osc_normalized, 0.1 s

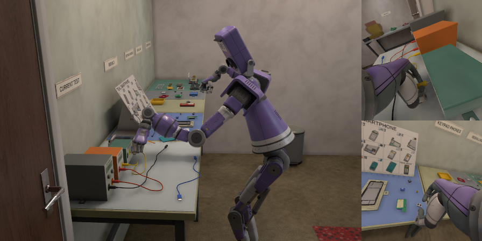R 430 -389 1101, 5 29 -95, 98 -18 0, 12, tips 17 28 107, 17 66 108, 6 43 74, -10 40 66. L 526 506 967, 24 10 -97, 36 -93 -1, 2, tips 18 -34 106, 19 -57 108, 7 -45 65, -10 -42 57. Base. Camera -331 1984 1667, 36 -89 -29, -93 -37 -2

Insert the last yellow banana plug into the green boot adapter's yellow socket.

[0.000, 0.000, 0.000, 0.000, 0.000, 0.000, 0.76, 0.000, 0.000, 0.000, 0.000, 0.000, 0.000, 0.000, 0.000, 0.000, 0.000, 0.000, 0.000, 0.013, 0.003, 0.001, 0.000, 0.000, 0.000, 0.99, 0.006, -0.021, -0.008, 0.004, 0.021, -0.011, 0.000, 0.006, 0.006, 0.000, 0.000, 0.000, 0.000, 0.000, 0.000]
